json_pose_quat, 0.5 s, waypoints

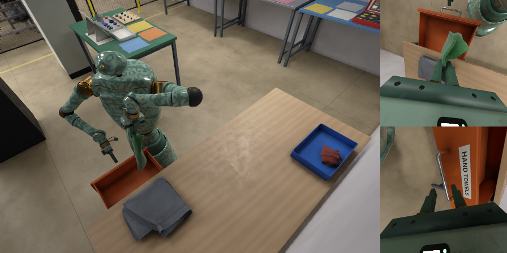R 316 -122 723, 47 52 -71, 47 53 70, 37. L 366 133 1116, 23 -19 -95, -71 63 -30, 10. Base. Camera 1016 603 1975, -64 -15 -75, -15 99 -6
{"right": {"position": [0.316, -0.122, 0.723], "rotation": [0.135, 0.328, 0.865, 0.354], "gripper": 0.037}, "left": {"position": [0.366, 0.133, 1.116], "rotation": [0.066, -0.406, 0.901, -0.137], "gripper": 0.010}, "base": [0.000, 0.000, 0.000]}

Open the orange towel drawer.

{"right": {"position": [0.314, -0.139, 0.765], "rotation": [0.104, 0.399, 0.861, 0.297]}, "left": {"position": [0.414, 0.084, 1.100], "rotation": [0.075, -0.403, 0.897, -0.163], "gripper": 0.005}}
